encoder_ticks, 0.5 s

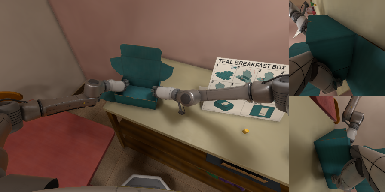R joints 64 45 -102 87 -71 -16 101, 642 -45 37, 70 14 -70, -1 98 18, 6, tips 17 42 131, 24 63 134, 6 64 133, -12 65 130. L joints 38 51 -71 85 -23 -1 13, 704 191 34, 84 0 -54, 5 100 7, 1, tips 17 -42 133, 22 -60 135, 6 -60 134, -12 -59 130. Torso joints 771. Base. Head 4 52. Camera 125 7 662, 61 4 -79, 7 -100 0
2775,2565,882,3035,1244,1867,3197,6,17,42,131,24,63,134,6,64,133,-12,65,130,2485,2633,1241,3019,1786,2031,2198,1,17,-42,133,22,-60,135,6,-60,134,-12,-59,130,771,0,0,2048,2094,2640

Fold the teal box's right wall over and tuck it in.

2757,2558,895,3014,1197,1867,3218,0,18,61,124,23,50,130,6,58,132,-12,63,130,2750,2772,949,3179,1942,1990,2344,23,15,-28,133,23,-72,136,6,-73,135,-12,-73,131,769,0,0,2048,2094,2640
